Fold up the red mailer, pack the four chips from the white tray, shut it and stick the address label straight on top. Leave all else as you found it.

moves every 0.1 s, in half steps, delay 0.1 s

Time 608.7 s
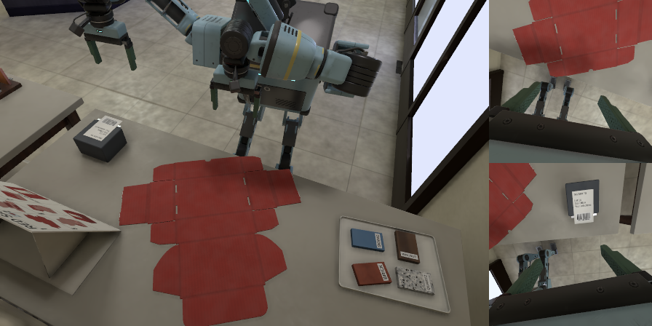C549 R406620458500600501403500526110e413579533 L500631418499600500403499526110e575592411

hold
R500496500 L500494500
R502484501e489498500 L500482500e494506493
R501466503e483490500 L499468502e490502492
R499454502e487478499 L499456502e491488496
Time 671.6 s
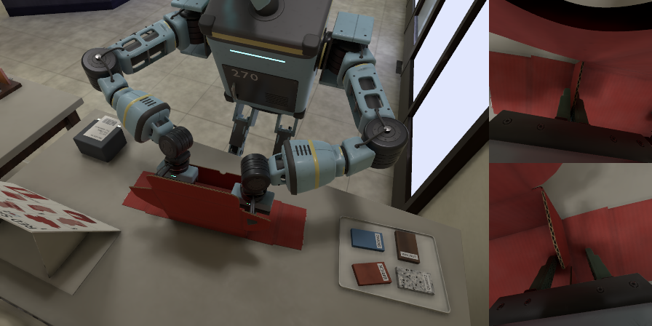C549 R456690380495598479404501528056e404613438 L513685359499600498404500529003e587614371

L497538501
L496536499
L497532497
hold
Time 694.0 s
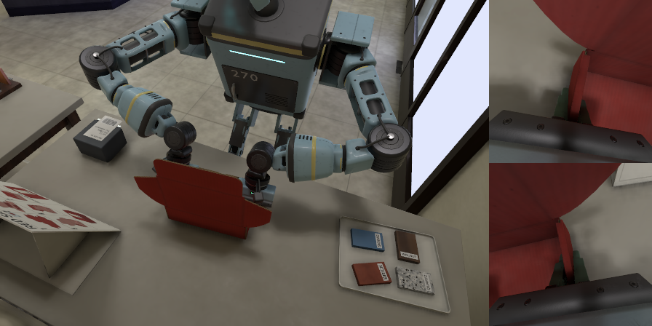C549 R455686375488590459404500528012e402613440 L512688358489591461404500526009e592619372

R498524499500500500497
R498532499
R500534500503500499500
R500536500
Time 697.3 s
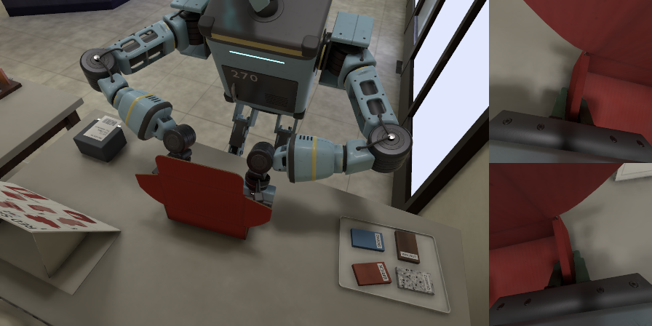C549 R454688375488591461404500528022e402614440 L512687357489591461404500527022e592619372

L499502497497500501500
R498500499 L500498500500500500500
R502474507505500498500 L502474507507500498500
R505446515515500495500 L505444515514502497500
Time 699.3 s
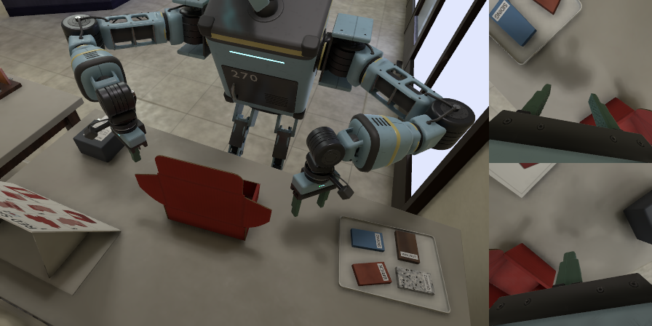C549 R425660396501600500432501574000e387600462 L553664356501599487409495458072e625607382

L570504480505464504500e547496533
L572504481505462504500
L571504483506462502500
L569504482504462501500
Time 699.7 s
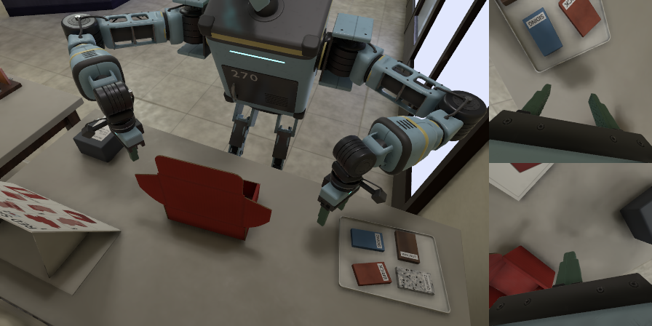C549 R425660397500600500433500574000e387600463 L569665352501600491425495434072e636606390

L570504480504464501500
L572504481506464502500
L572504481506462502500
L569504482504462501500
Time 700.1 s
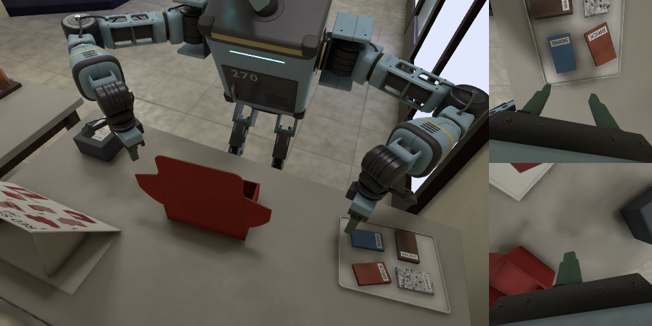C549 R425660397500600500433500574000e387599463 L584665348501600495446496416072e643606397

L564516484504462501500
L555530485506462502500
L534550490506462502500
L512562496504466501500
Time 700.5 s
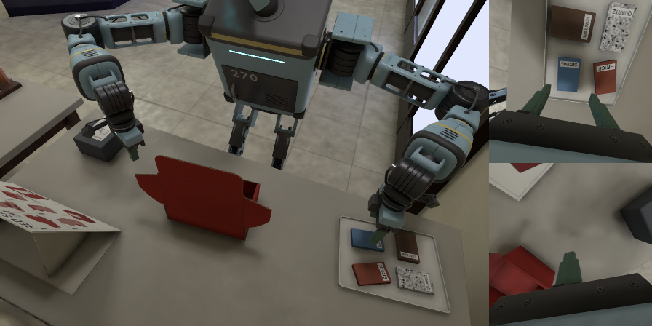C549 R425660397500600500433500574000e387599463 L597670345500600499472499404072e648607402

L500544500502480501500
hold
hold
hold
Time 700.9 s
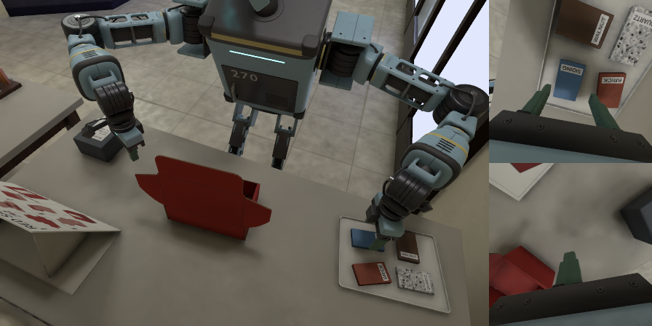C549 R425660397500600500433500574000e387599463 L597677345500600500485500401072e647609401

hold
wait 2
L501500503
hold
L500500500
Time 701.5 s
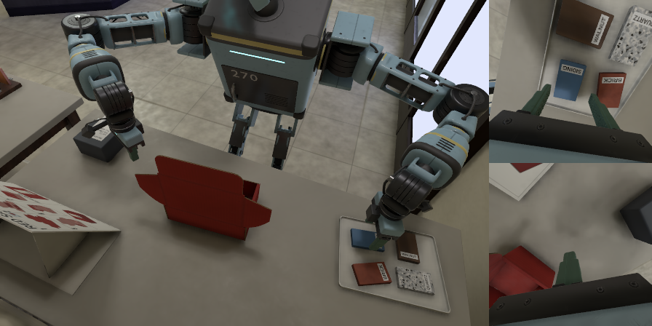C549 R425660397500600500433500574000e387599463 L598677345500600500484500401072e647609401

hold
L499504502500500500496
L496526509
L492548514500502500500e497504497
L494548510
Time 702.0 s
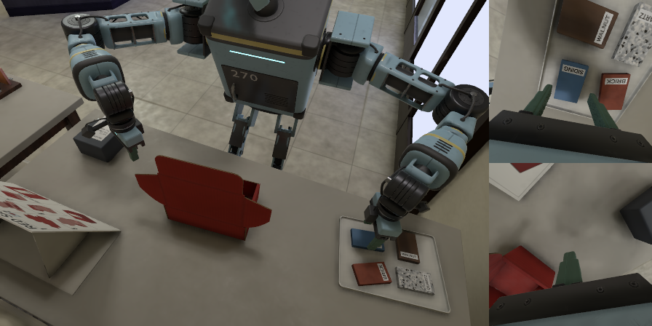C549 R425660397500600500433500574000e387599463 L597681346500600500484500401068e647609402

L497532503
L500524500
L500516500
L500510500
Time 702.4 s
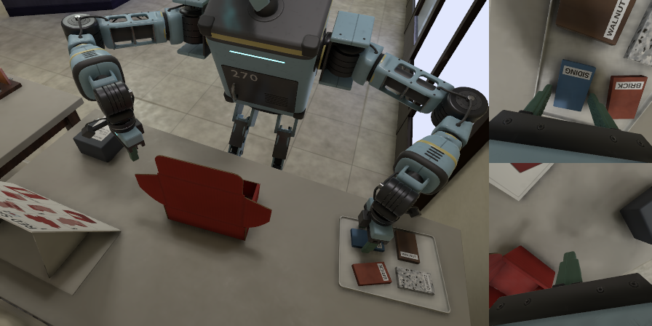C549 R425660397500600500433500574000e387599463 L597688347500600500483500401068e646610401

hold
L500500500
L500500500500500500460
L500500500500500500460
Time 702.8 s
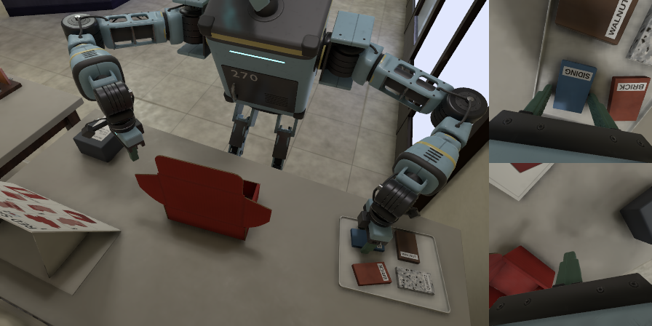C549 R425660397500600500433500574000e387599463 L596689347500600500483500401068e646611400

L500500500500500500460
L500500500500500500490
L500500500500500500490
L500500500500500500490
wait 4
L500454500
L496410500
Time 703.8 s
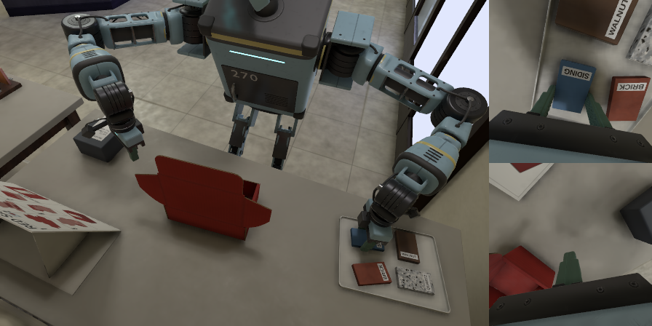C549 R425660397500600500433500574000e387600463 L596689347500600500483500401055e646611400

L474400507
L447420514500502500500
L419448516500504500500
L402472520e458494454
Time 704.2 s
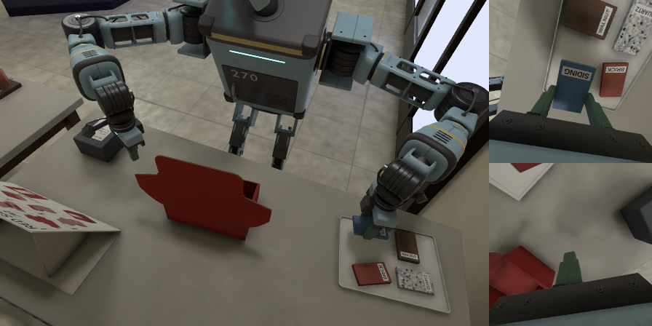C549 R425660397500600500433500574000e387599463 L591670348500600500483500401055e646607400

L396486524500504500500e446492447
L394486523e439496446
L394486523500502500500
L396488524500504500500
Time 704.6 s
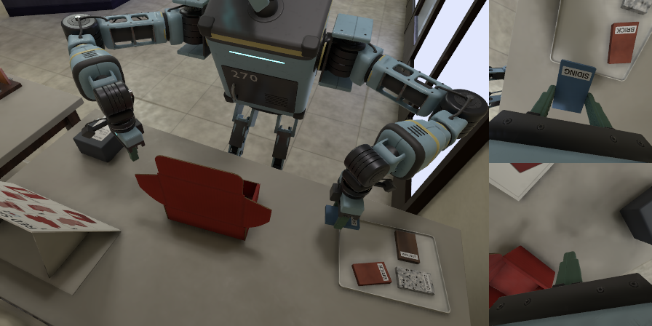C549 R425660397500600500433500574000e387600463 L569666352500600500481500402055e636606390

L396490524
L395494526500504500500
L395498528
L395500528500502500500e411498463
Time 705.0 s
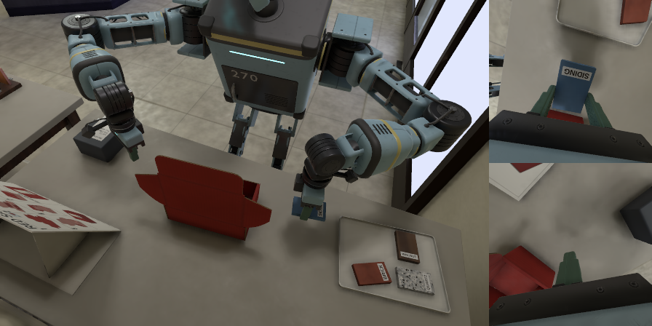C549 R425660397500600500433500574000e387600463 L547664358500600500478500402055e620607379

L397502528499504502500e411496470
L397502528
L397502528500502500500
L395502528500502500500
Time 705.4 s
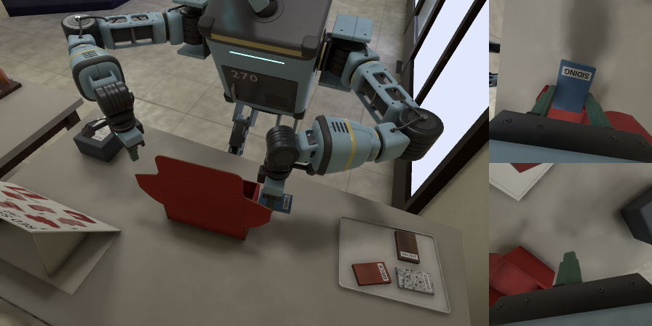C549 R425660397500600500433500574000e387600463 L524664363500600500476500403055e600607372

L395502528499504502500
L397502528499504502500
L397502528
L404502527500502500500
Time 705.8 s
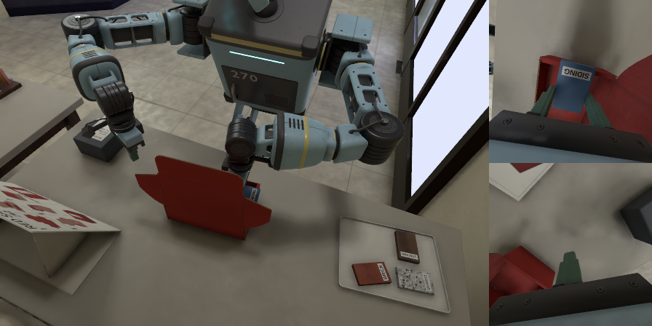C549 R425660397500600500433500574000e387600463 L501665369500600500474500403055e578608371

L439502519
hold
L501500498
hold
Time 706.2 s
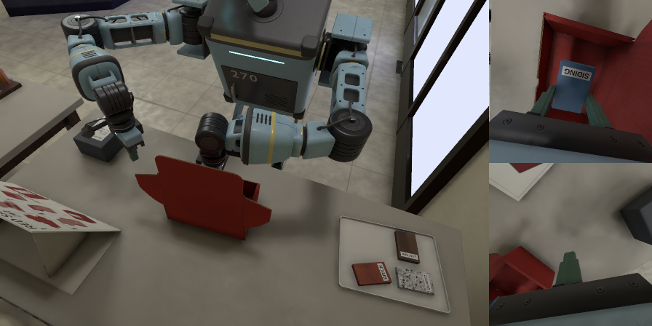C549 R425660397500600500433500574000e387600463 L487665373500600500473500404055e564609373

L500504500
L500526500
L502550501
L503562499500502500500
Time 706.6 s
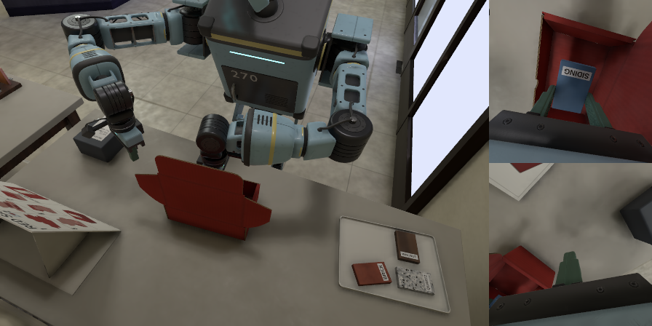C549 R425660397500600500433500574000e387600463 L488667373500600500473500404055e564610373

L500562500
L500562500e498528506
L500560500499502502500e498524506
L500546500
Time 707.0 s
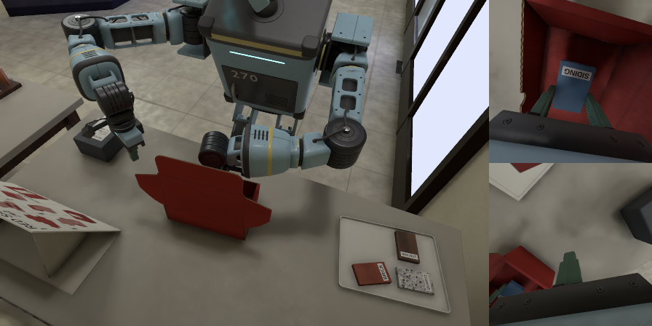C549 R425660397500600500433500574000e387600463 L488681373500600500472500404055e564617374

L502530501
L500516500
L500510500500500500510
L500504500500500500509
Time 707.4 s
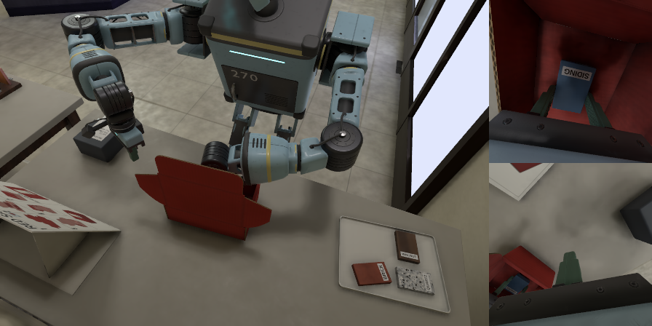C549 R425660397500600500433500574000e387600463 L488688373499600500471499404055e564620374

L500502500
hold
hold
hold
L500466500
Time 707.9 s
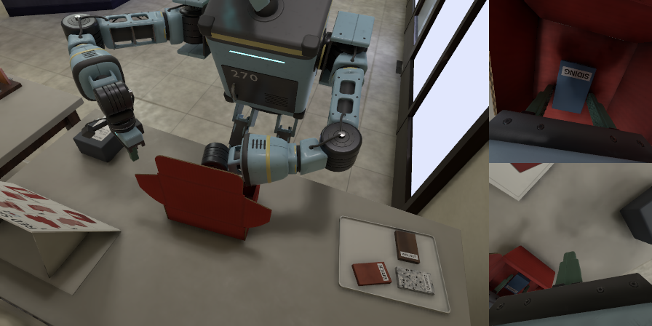C549 R425660397500600500433500574000e387600463 L488689373499600500472499404064e564621374

L500432500
L503416499
L507420498
L523426492
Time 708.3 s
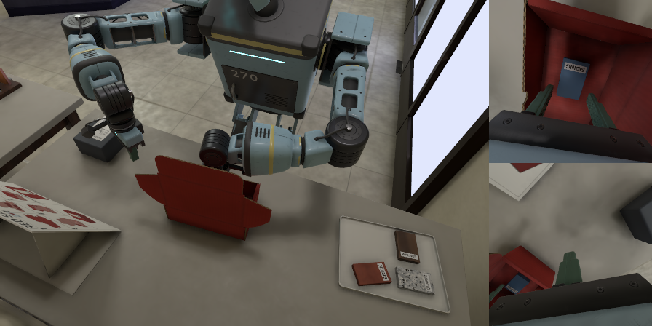C549 R425660397500600500433500574000e387599463 L488675373499600499471499404064e565615373

L541438488501500498508
L568462479501496498500
L590486473500492500500
L600500470502490501500
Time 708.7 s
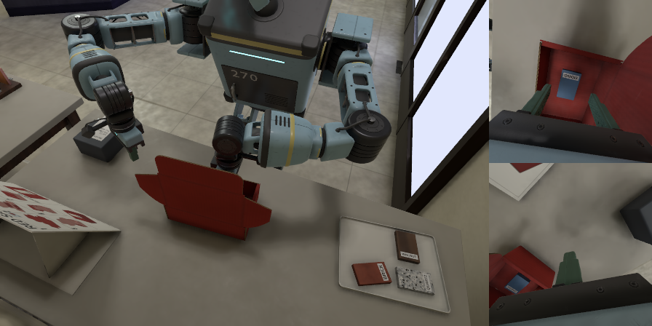C549 R425660397500600500433500574000e387599463 L499664369500600499473499404072e573608371

L602500471503490499500
L601500473501492498500
R500500500 L601498473500492500500e596490514
L600498470500490500500
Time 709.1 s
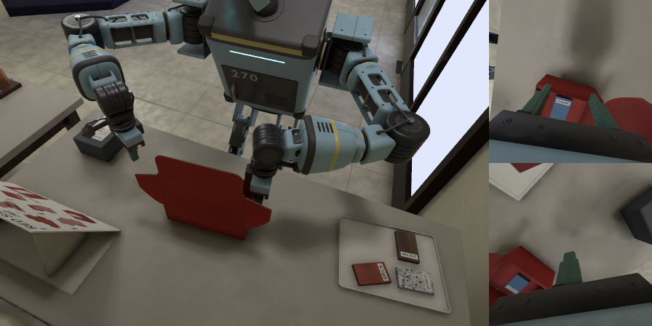C549 R425660397500600500433500574000e387600463 L521664364499600500480500402072e595608372

L600498468501490498500
L598498468501490498500
L598500463500490500500
L595502455500492500500
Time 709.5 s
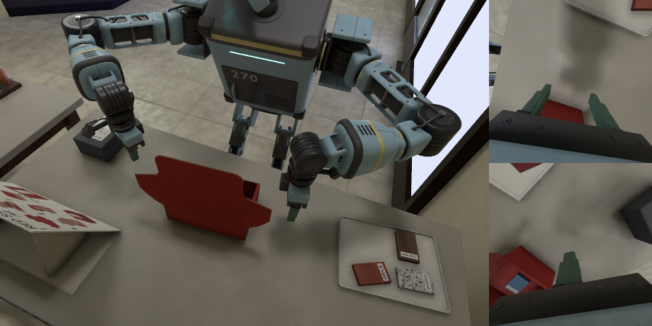C549 R425660396500600500433500574000e387600463 L543664357499600500487500401072e615607377

L591504448501492498500
L586504444501490498500e544492526
L585504441500490500500
L584504438500490500500
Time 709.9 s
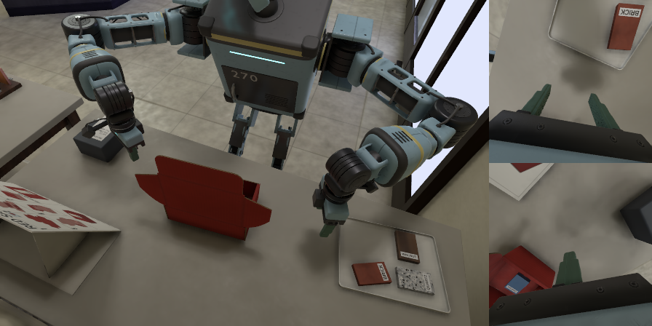C549 R425660397500600500433500574000e387600463 L562664346500600500494500400072e627607384

L584504438500490500500
L584504438498492499500
L586504439498492499500
L583506440500490500500
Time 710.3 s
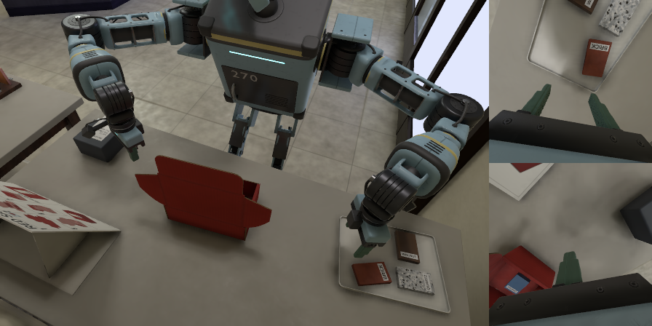C549 R425660397500600500433500574000e387600463 L581665333499600500501500400072e634607388

L578516442500490500500
L555548459498490499500e495508496
L530574479498492499500
L509556493
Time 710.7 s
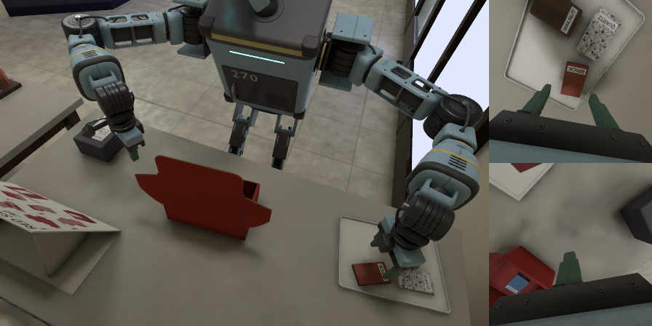C549 R425660397500600500433500574000e387600463 L595672323499600500508500400072e634608389

L503522499
hold
L499500502500498500500
hold
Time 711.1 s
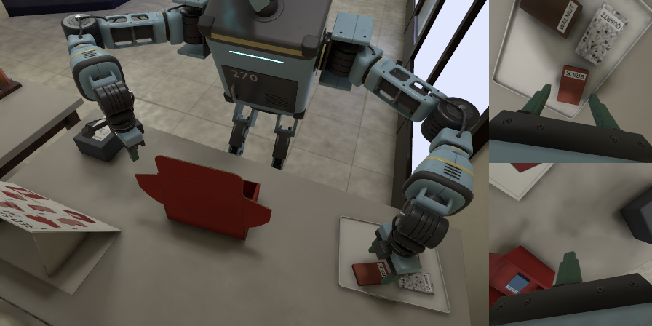C549 R425660397500600500433500574000e387600463 L596677322499600500509500400072e634610388

L500500500
L500504500
L497524497501500498500
L495546496
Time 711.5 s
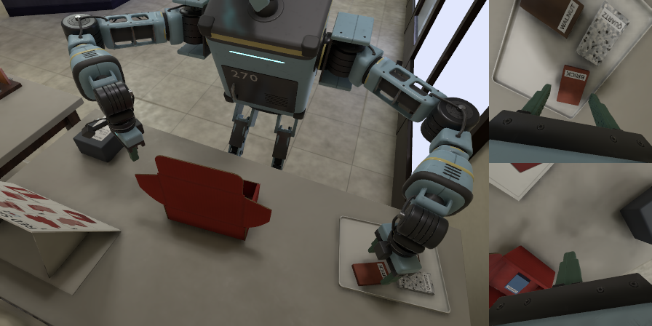C549 R425660397500600500433500574000e387600463 L596678322499600500510500400072e634610388

L496548499
L500534500
L500522500
L500516500
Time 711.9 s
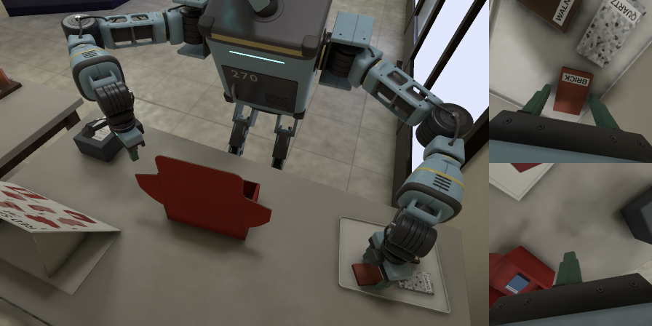C549 R425660396500600500433500574000e387600463 L595687322500600501510501400072e631614387

hold
hold
L500500500
L500500500500502500460
L500500500500500500460
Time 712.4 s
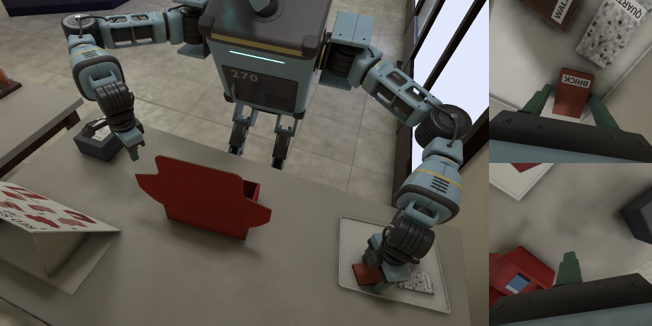C549 R425660397500600500433500574000e387600463 L595688322500600500510500400072e631614387

L500500500500500500460
L500500500500500500460
L500500500500500500490
L500500500500500500490
L500500500500500500490
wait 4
L500456500
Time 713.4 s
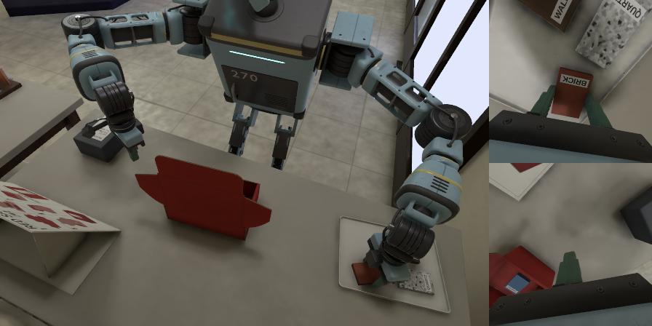C549 R425660397500600500433500574000e387600463 L595688322500600500509500400055e631614387

L495414502
L480402514500504500500
L461420530501508498500
L438448544501508498500
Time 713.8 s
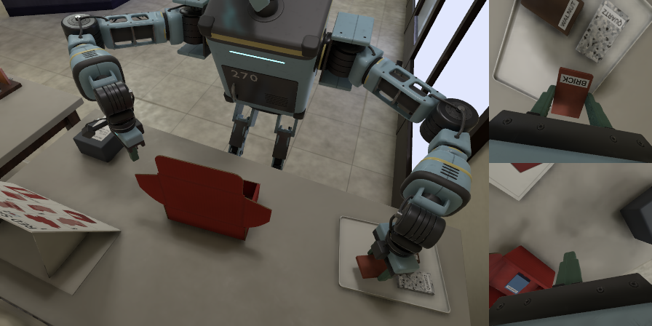C549 R425660397500600500433500574000e387600463 L594675323500600500508500400055e633610388

L425472555500508500500e497486497
L418486561500510500500e490490492
L418488562502510501500e484496487
L416490562502510501500e480500486
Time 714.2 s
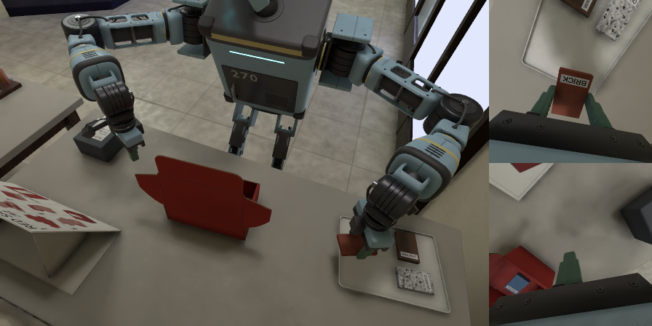C549 R425660397500600500433500574000e387600463 L579667334501600500502500400055e633607387

L416490562502510501500e471496480
L416490562500510500500
L416492562500510500500
L414490555499510502500
